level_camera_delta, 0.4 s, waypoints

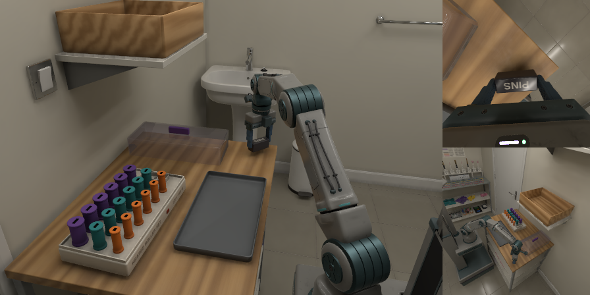R 149 582 1159, 0 100 0, 83 0 56, 79. Base. Camera 1450, 0 46 89, 100 -1 0

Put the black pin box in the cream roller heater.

R463456453500507500492
